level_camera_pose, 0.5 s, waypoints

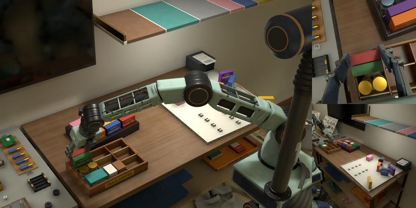R -270 1070 1241, -30 87 39, 80 0 60, 70. Base. Camera 1163, 1 56 83, 100 -3 0
R432768560470587539580500560070 B500500500

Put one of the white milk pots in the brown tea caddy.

R433764561470587539580500560084
